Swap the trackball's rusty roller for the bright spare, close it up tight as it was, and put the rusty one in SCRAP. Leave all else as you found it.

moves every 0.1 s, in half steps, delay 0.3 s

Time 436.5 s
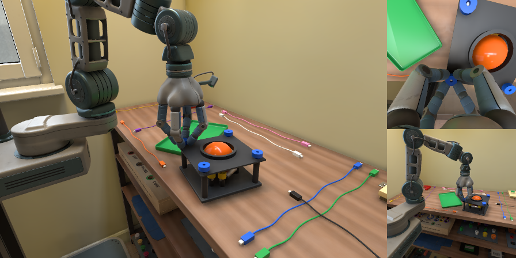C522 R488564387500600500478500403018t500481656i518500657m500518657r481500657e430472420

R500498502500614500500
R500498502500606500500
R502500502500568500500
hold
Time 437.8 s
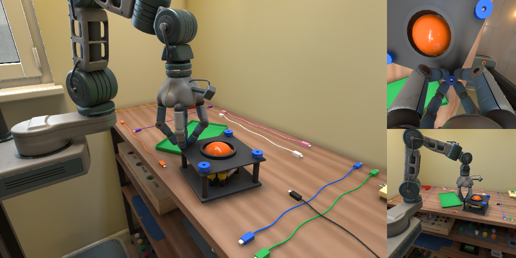C522 R488564387500600500400500497021t500480657i520500658m500520657r480500657e430473423

R500500500500392500500i502500500m500502500r499500500
R500500500500392500500t500499501r498500500
R498500500500392500500t500498501m500502500
R500500500500392500500r498500501
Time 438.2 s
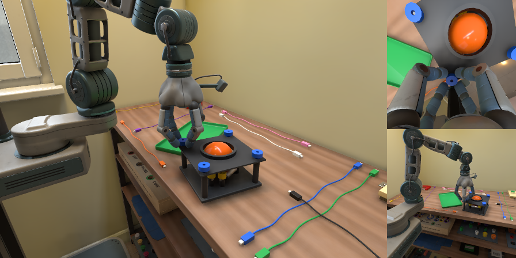C522 R488564387500600500431500428027t500477656i523500657m500523657r477500657e430473421

R500500500500392500500
R500500498500392502500i501500500
R500500500500392502500
R500500500500392500500
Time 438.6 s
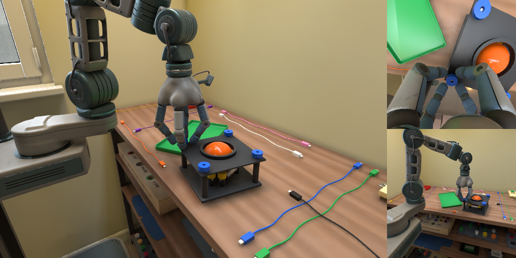C522 R488564387500600500493500400030t500475657i525500657m500525657r475500657e429472420

R500500500502392500500
R500500500500392500500
R500500500500392500500
R500500500500392500500
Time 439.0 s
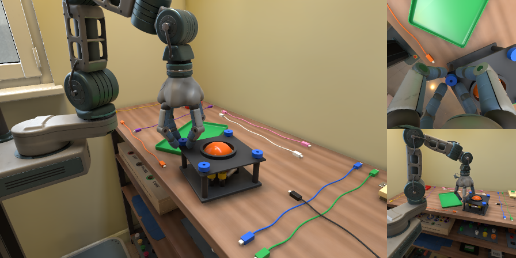C522 R488564387500600500573500432031t500475657i526500657m500525657r474500658e428472418

R500500500500392500500
R500500500500392500500
R500500500500392500500
R500500500500392500500
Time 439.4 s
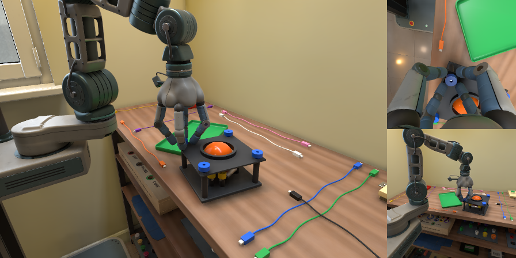C522 R488564387500600500600500504031t500475657i526500657m500525657r474500658e427471415

R500500500500390500500
R500498500500390500500
R500500500500392500500
R500500500500392500500
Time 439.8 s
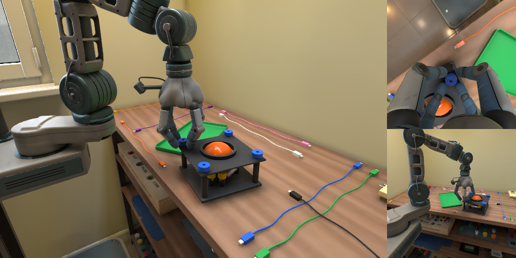C522 R488564387500600500567500574031t500475657i526500657m500525657r474500658e426471412

R500500500500392500500
R500498500500392500500
R500500500500400500500
R500500500500436500500
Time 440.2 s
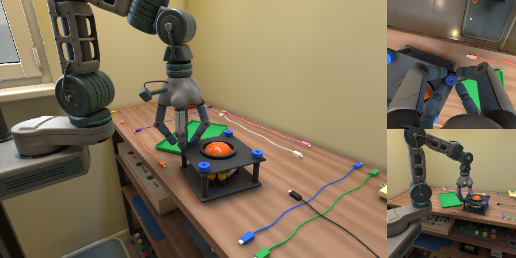C522 R488564387500600500494500600031t500475657i526500657m500525657r474500658e425471407

hold
hold
hold
Rt500504500i496500500m500495500r506500500
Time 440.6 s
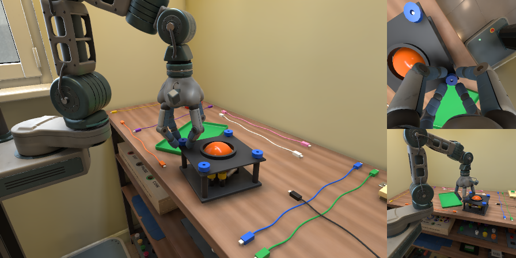C522 R488564387500600500433500575031t500475657i526500657m500525657r474500658e423471403

hold
Rt500504500i496500500m500495500r506500500
R500500500500508500500t500504500i496500500m500495500r506500500
R500500500500546500500t500504500i496500500m500495500r506500500
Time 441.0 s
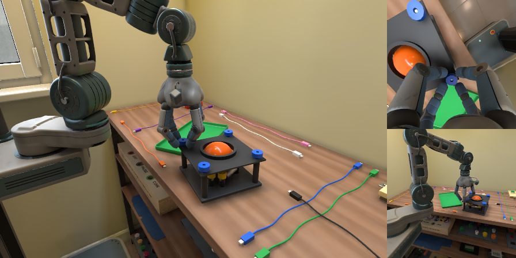C522 R488564387500600500432500574027t500477657i524500657m500523657r477500658e423471403

R500500500500586500500t500499500i498500500m500500499r501500499e507500525
R500500500500608500500t500504498i494500497m500493496r508500496
R500500500500612500500t500509495i487500493m500486492r515500492
R500500500500610500500t500512494i482500491m500481491r519500490
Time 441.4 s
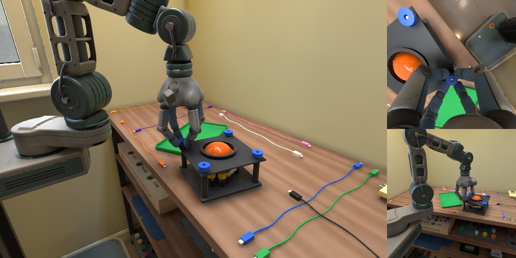C522 R488564387500600500450500587020t500480658i521500658m500520658r481500659e424471404

R498500500500610500500i483500491m500482491
R498500500500610500500
R498500500500612502500
R498498502500612502500
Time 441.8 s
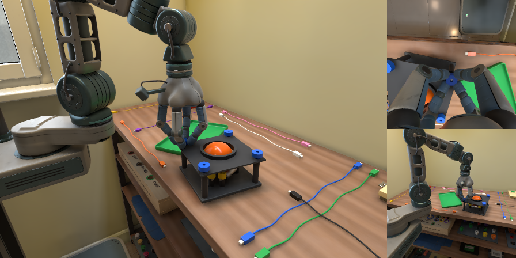C522 R488564387500600500528500596018t500481657i519500657m500518657r482500657e425471409

R498498502500610500500
R498500502500610500500
R500500502500610500500
R500498502500610502500
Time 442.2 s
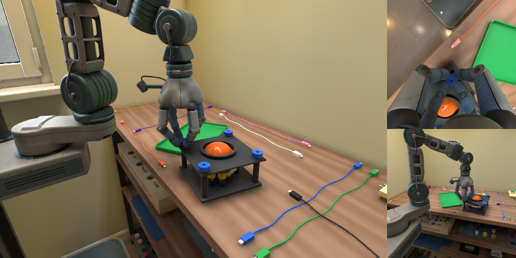C522 R488564387500600500589500545018t500481657i519500657m500518657r482500658e427471413

R500498502500610500500
R500500502500612500500
R500498502500612500500
R500498502500610500500
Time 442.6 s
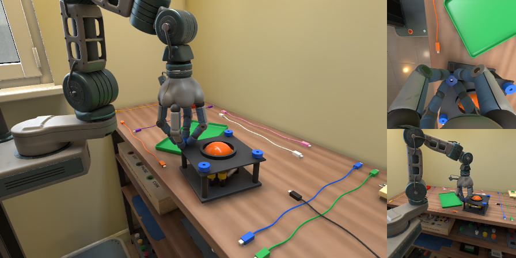C522 R488564387500600500594500467018t500481657i519500657m500518657r482500658e428472416

R500500502500610500500
R500500502500610500500
R502498502500610500500
R502498502500610500500
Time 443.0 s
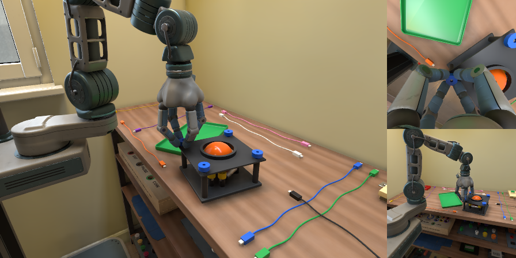C522 R488564387500600500541500409018t500481657i519500657m500518657r482500658e429472419

R502500502500612498500
R502500502500612498500
R502498502500610500500
R502498502500610500500
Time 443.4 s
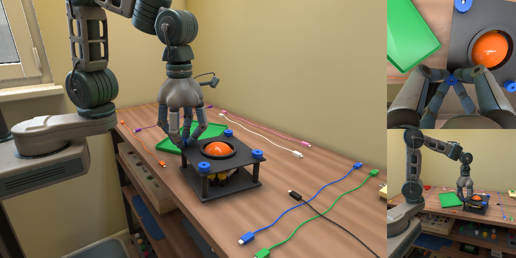C522 R488564387499600500462500407018t500481656i519500657m500518657r482500658e430472420

R502500502498610500500
R502498500498610500500
R502498500500604500500
R502500500500568498500
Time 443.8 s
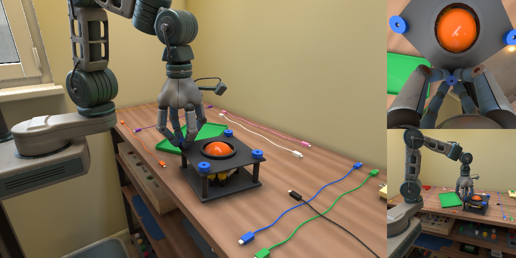C522 R488564387500600500411500455018t500481656i519500657m500518657r482500657e430473422

hold
hold
R502498500500500500500
hold
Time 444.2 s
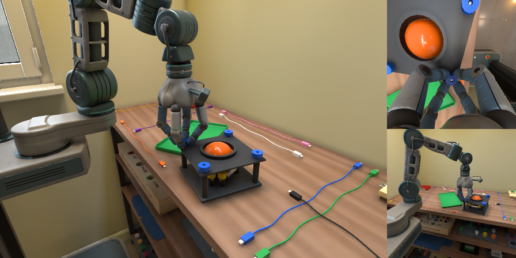C522 R488564387500600500403500522018t500481656i519500657m500518657r482500657e431473423

Rr519500489
Rt500508497i487500494m500487494r514500493
Rt500503499i496500498m500496498r505500498
Rt500499500i501500500m500501500r499500500
Rt500497500i503500500m500503500r497500500
R500500500t500495500i505500500m500504500r495500500
Rt500483500i517500500m500518499r480500499
Rt500483500i517500500m500520499r480500499
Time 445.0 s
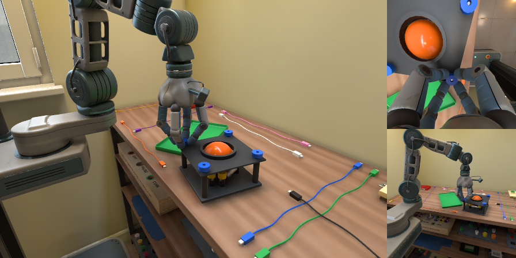C522 R488564387500600500403500523021t500480657i521500657m500520658r481500658e431473423

Rt500488500i512500500m500514500r486500500
hold
hold
R500498500i501500500
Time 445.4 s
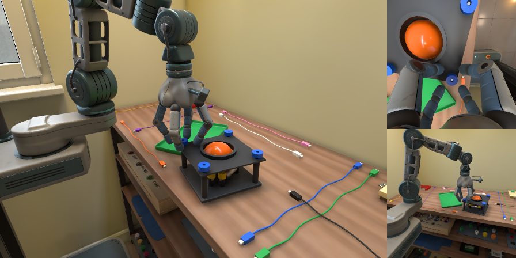C522 R488564387500600500403500523055t500463657i536500657m500537657r463500657e431473423

R500492500
R498482500
R492464501t500499500
R484448503
R471434506
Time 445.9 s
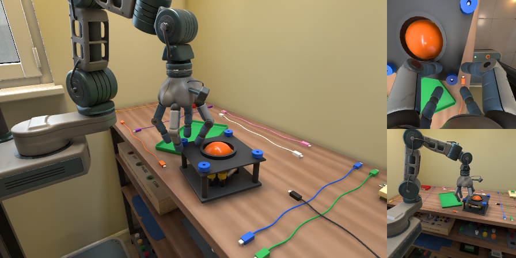C522 R488564387500600500403500523059t500461657i539500657m500540657r461500658e431473423

R459428510
R457434510
R463446509
R474464505
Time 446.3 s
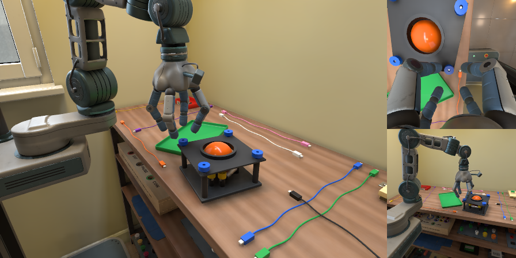C522 R484553388500600500403500523060t500460657i539500657m500540657r461500658e425472426

R484478503
R492490501
hold
hold
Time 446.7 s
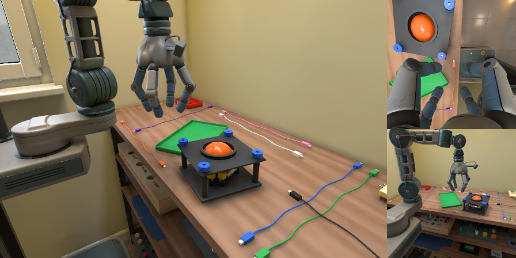C522 R477542390501600500403501523060t500460657i539500657m500540657r461500658e418471431

hold
hold
hold
hold
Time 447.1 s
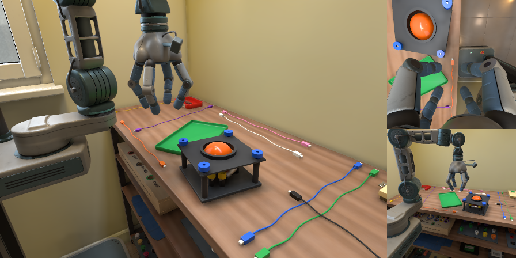C522 R476541390500600500403500523060t500460657i539500657m500540657r461500658e417471431

hold
hold
hold
hold
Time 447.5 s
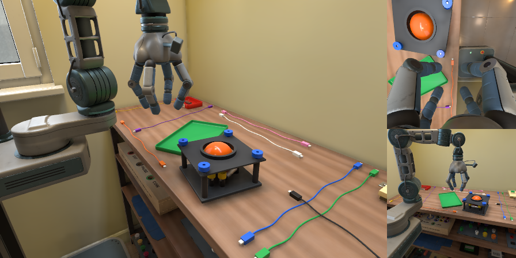C522 R476541390500600500403500523060t500460657i539500657m500540657r461500658e417471431

hold
hold
hold
hold
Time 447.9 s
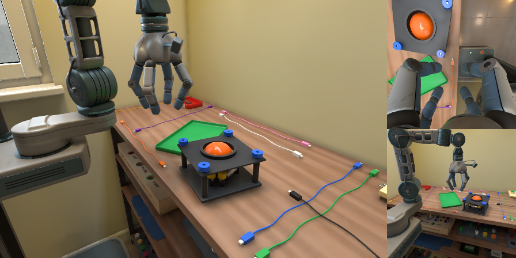C522 R476541390500600500403500523060t500460657i539500657m500540657r461500658e417471431

done
